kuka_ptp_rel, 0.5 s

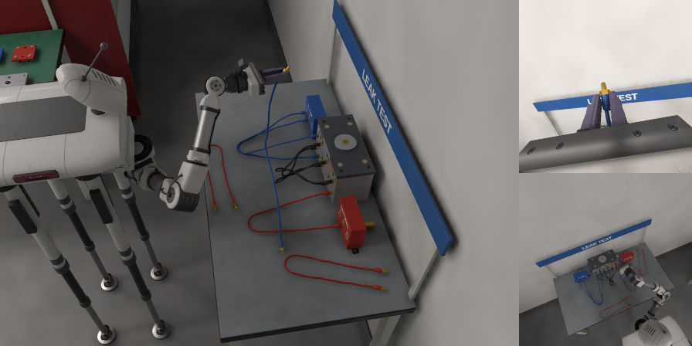R joints 64 110 -39 103 -115 64 44, 769 -30 641, 99 15 -2, 15 -99 0, 16. Torso joints 635. Base. Camera 513 -1250 1621, 9 64 -76, 99 -16 -2

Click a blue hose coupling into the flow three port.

PTP_REL {A1 -11.45, A2 1.63, A3 -1.49, A4 5.95, A5 -7.12, A6 12.12, A7 10.00}
GRIP(0.0)
